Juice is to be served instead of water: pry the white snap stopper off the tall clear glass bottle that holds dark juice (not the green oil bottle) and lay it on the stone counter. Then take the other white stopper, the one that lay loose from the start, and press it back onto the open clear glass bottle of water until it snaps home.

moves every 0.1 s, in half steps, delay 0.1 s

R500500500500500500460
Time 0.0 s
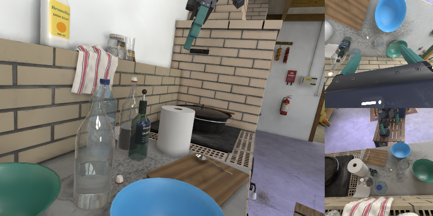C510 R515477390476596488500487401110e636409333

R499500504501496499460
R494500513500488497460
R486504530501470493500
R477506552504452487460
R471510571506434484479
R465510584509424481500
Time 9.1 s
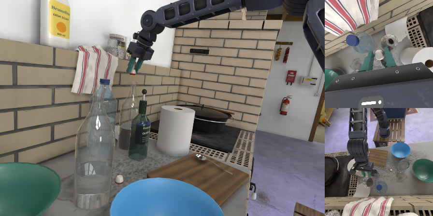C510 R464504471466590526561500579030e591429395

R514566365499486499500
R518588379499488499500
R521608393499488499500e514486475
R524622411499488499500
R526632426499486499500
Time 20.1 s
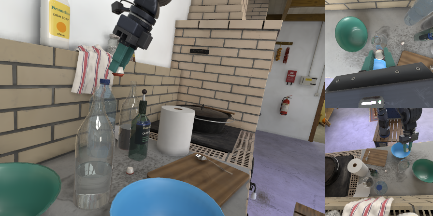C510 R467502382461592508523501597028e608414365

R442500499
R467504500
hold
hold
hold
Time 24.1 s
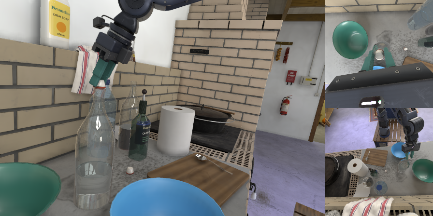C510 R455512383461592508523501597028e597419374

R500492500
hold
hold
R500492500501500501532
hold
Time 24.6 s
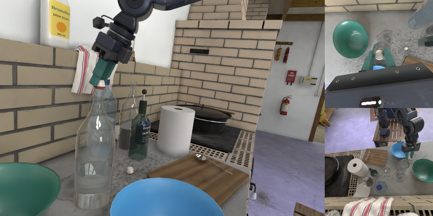C510 R455512383461592508523501597028e597419375

hold
hold
hold
hold
hold
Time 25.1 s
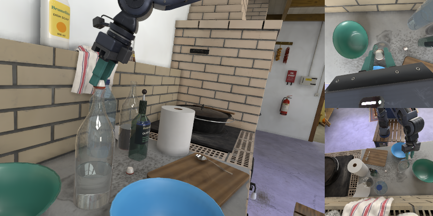C510 R455512383461592508523501597028e597419374

hold
hold
hold
hold
R503492500
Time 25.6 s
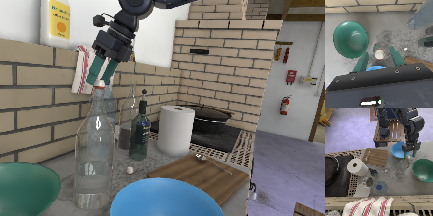C510 R455511383461592508523501597060e597419374

R504482498
R514460496
R524442494
R546424488
R564416485
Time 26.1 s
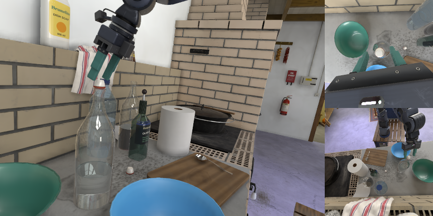C510 R457507383461592508523501597060e600418372

R575420482
R573430482
R559450486
R543464488
hold
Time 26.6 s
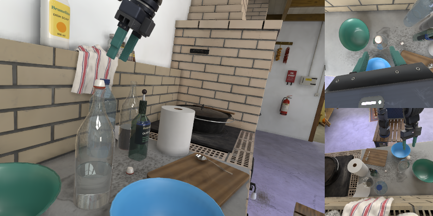C510 R468494380461592508523501597060e613412358

hold
R504496498
hold
hold
hold
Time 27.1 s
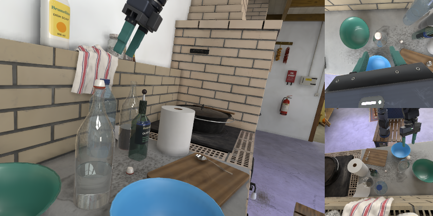C510 R472490379461592508523501597060e616411354

hold
hold
hold
hold
hold
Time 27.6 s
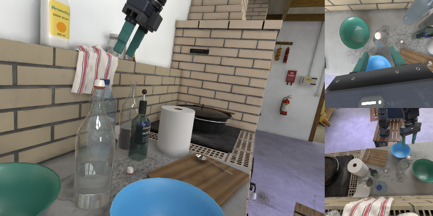C510 R472490379461592508523501597060e616411354

hold
hold
hold
hold
hold
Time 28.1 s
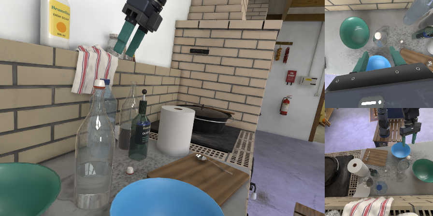C510 R472490379461592508523501597060e616411354

hold
hold
hold
hold
hold
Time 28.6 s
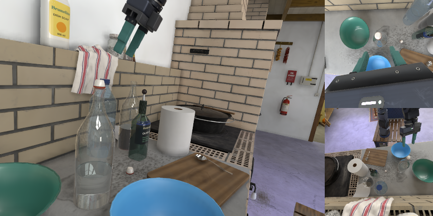C510 R472490379461592508523501597060e616411354

done
